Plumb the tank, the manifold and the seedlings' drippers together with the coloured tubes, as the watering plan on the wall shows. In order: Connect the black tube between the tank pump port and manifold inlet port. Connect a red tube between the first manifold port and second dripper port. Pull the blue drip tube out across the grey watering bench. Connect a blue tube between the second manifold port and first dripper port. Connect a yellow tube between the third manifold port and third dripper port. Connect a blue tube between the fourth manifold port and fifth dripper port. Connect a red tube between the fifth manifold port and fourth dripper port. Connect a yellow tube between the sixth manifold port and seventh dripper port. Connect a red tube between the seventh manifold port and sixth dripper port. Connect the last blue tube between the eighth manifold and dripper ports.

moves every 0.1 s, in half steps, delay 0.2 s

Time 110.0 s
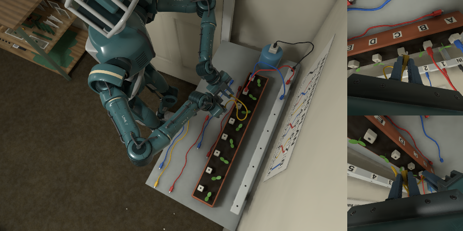C566 R524758362555582517452514587015e441702301 L532771384559577474568470567014e508712470

R591498496515508483500 L518498486477482490500
R601502494514508481500e539518523 L523502493477482490500
R604504495514508481500e543518528 L524502495478482489500
R604502495514508481500e545520532 L523502497479482491500
R604502495514508481500e550524538 L522500496477482492500
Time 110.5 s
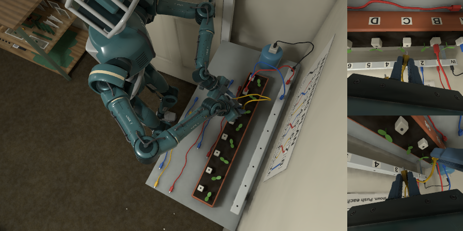C566 R548758360569569523461508592015e449706306 L536770379571565471551482584014e506718468

R604502495515510483500e549526543 L522502496477482490500
R599502495515510483500e549526547 L522500496478482489500
R589500497513508484500e545522549 L520500496481484490500
R568500497508506488500 L514500499486488493500
R544502497505504491500 L509502501492492497500
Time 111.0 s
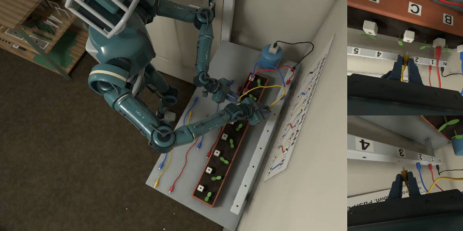C566 R575758358581554525470501595015e463712318 L542770378580552472535497594014e505724466

R523500499 L504500500496496500500
hold
hold
L500500500
L500502500
R497508499 L500508500
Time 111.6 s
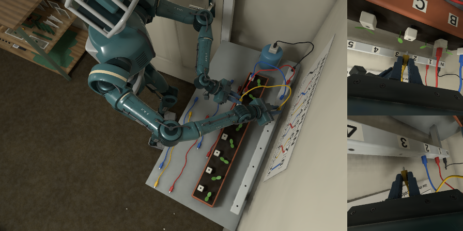C566 R581759357583550525471500596015e466714322 L543770378582550473531500595014e504725466

R497516499 L500516500
R496528500 L500524500
R496532501 L501530502
R498532501 L500532500
R500530500 L498530501
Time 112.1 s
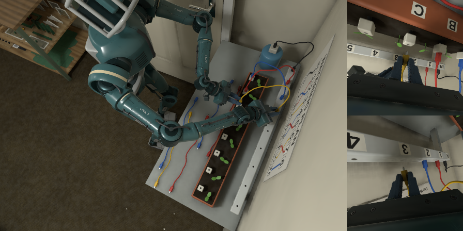C566 R581763357583550525471500596015e466716322 L543774378582550473531500595014e503727465

R500528500 L500526500e498508494
R500532500 L501530502500500500500
R500534500e505506507 L503532501
R500534500500500504500 L503530501
L503528501
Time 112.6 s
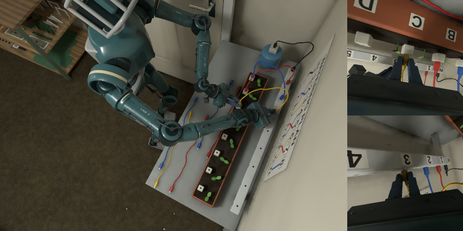C566 R580768357584548525471501596015e466720324 L543780378583548472532500595015e502731464

hold
R500522500 L503520501
R500514500 L503514501
R500506500 L503506501
R500500500 L503498501
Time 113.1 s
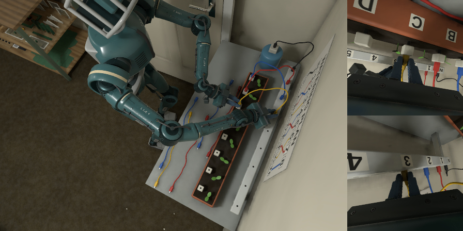C566 R580769357584548525471500596015e467720324 L543780378583548472531501595014e502731464

R500498500
hold
hold
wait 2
R497496499
hold
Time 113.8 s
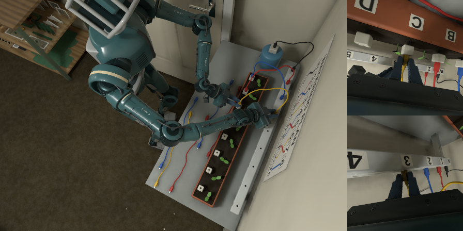C566 R581769357583550525471500596015e467719324 L543780378582550472532500595014e502731465

hold
R498498501
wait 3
R498498501500500500516 L500498500502500499516
hold
hold
L500500500
hold
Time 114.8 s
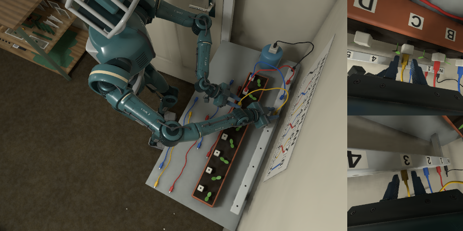C566 R580768358583550525471500596031e466719323 L543779378582550473532500595030e502730465

R490492496 L493494503
R477482492 L483484505
R455474494495498504500 L474478506505506502500
R430474498491494510500 L471476507513510506500
R411476503490492513500 L474478506518514508500
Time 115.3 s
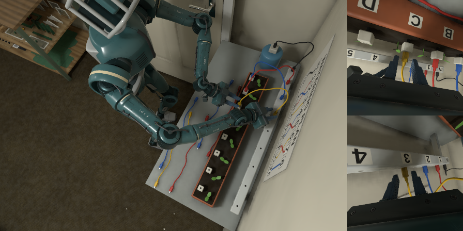C566 R577766356583551524471501596031e464718321 L541777379582551472532499595030e503730466

R400484508487492516500 L479484502521518509500
R399488510484490519500e457464461 L483488500523520510500
R397490511485490521500e459462467 L484490502526520511500
R394490510485490521500e455468468 L484490502526520511500
R394490510482490520500e457472474 L484488502523520510500e507462497
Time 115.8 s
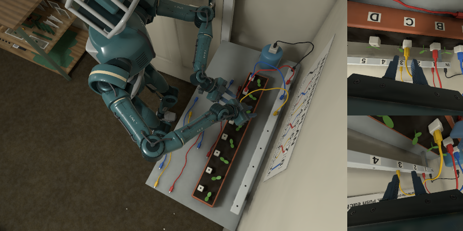C566 R551760358573564523464507593031e451711307 L535772380573562471548485586030e506723468

R400492508482490520500e463474478 L484490504523520510500
R406496507485490521496e469478482 L488494507524520512496
R423506503485488521500e481482490 L492500512526520511500e502486499
R444516494483488522500 L497508519526520511500e503486507
R461526490482490525500 L499516524526522511500e504482509
